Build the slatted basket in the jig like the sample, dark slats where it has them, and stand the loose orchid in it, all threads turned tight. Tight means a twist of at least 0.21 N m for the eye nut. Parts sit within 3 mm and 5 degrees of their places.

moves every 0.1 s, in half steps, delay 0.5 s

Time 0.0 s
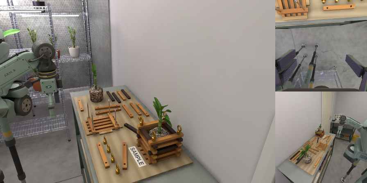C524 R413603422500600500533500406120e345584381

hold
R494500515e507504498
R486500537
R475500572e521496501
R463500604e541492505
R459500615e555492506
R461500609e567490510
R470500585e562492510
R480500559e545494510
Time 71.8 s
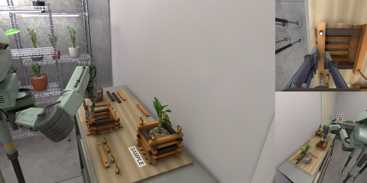C524 R437633469500600500592500539017e431592381

hold
R500500500
hold
hold
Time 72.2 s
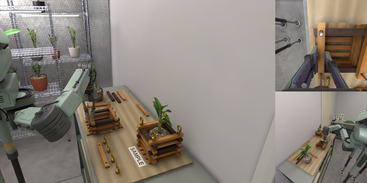C524 R438635469500600500592500539017e430591381

hold
R500490500
R500472500
R502442507
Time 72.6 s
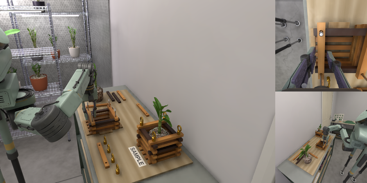C524 R438636469500600500592500539030e430591380

R504412517e500452528
R512398537e507438550
R519406563e518436571
R529432588e530444590
R535460605e547468607
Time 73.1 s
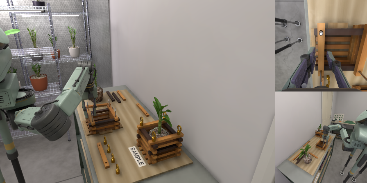C524 R438632469500600500592500539030e430590381

R536488614e560498614
R537508618
R539522619
R539532617
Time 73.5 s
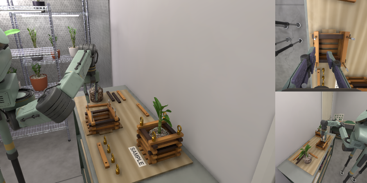C524 R440612479500600500592500539030e431579390

R538542617e525510605
R537546612e520514601
R537550612e517522603
R537556612e513530603
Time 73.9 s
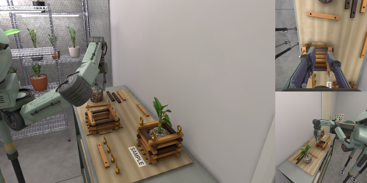C524 R448610501499600500592501539030e442576413

R535560607e507534601
R536562610e501538605
R535564607e495540605
R535568605e488544607
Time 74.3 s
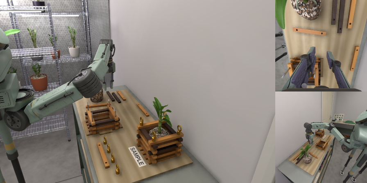C524 R455618525499600499592501539030e447578435

R533566595e481544596
R528564585
R521552563
R513536539
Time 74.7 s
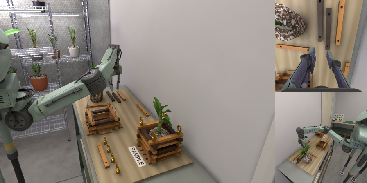C524 R463629547499600500592501539030e449584456

R507520515
R502508505
hold
hold
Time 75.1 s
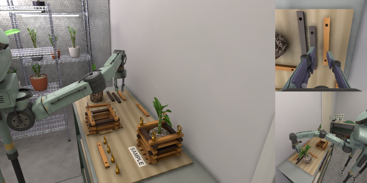C524 R468642565499600500592501539030e445593477

hold
R502508501500498500500
R501516503
R501522503
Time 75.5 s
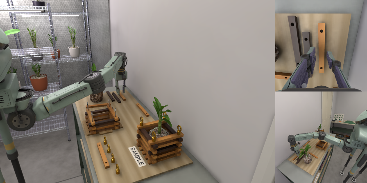C524 R470645568500600500592500539030e444597483

R499524502
R500520500
R500516500
hold
R500502500
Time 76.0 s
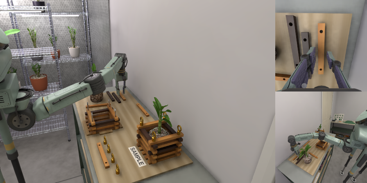C524 R470647569500600500592500540030e444597483

hold
hold
R500500500500500500479
hold
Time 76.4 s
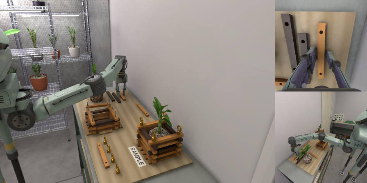C524 R470651569500600500592500540030e445599483

hold
hold
hold
hold
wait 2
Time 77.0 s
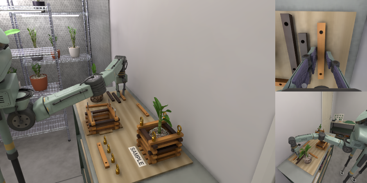C524 R470651569500600500592500540022e445600483

R500488500
R499468497500502500500
R494442481500516500500e498462482
R486420452500538500500e508444450
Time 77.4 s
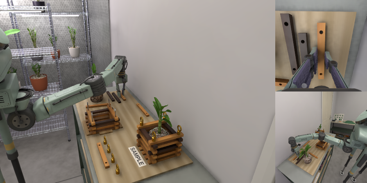C524 R470651569500600500592500540017e445600483

R478414421500556500500e518440417
R471422401499568502500e518440394
R467440389499570502500e517450385
R464450384499572502500e517470380
R464458380499572504500
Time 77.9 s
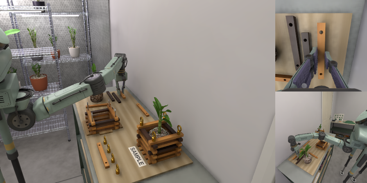C524 R469645568500600500593500536017e444596481

R465464378499572504500e507488385
R462468379499572504500e498488386
R463472377499572502500e487486382
R462476375497574501500e483498385
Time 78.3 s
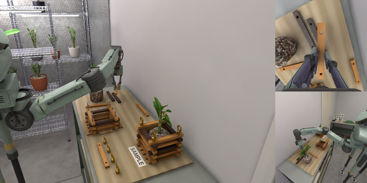C524 R464630549501600501600499493017e448584461

R462480375497572503500
R466486380499562504500
R469492394499542502500
R474500420499524502500
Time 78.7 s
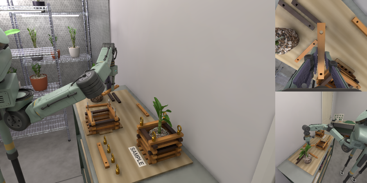C524 R456622525501600501584500446017e449581436

R486504456
R496504483
hold
R500500500
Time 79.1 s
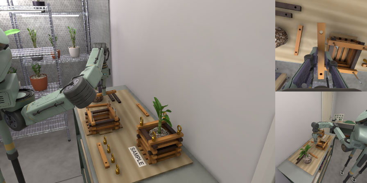C524 R449618500501600501549500413017e444579413

hold
hold
R501502498
R501504498
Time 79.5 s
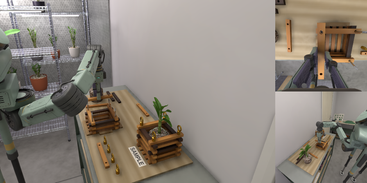C524 R445618489500600500540500408017e439580402

R501508498
R500512500
R500514500
R500518500
R500528500e502508494
R500540500e503510493
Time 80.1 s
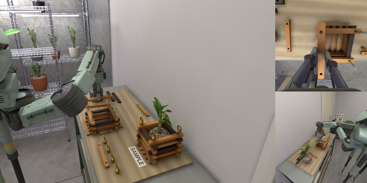C524 R445618489500600500540500408017e439580402

R500546500
R500546500
R498534499
R500520500
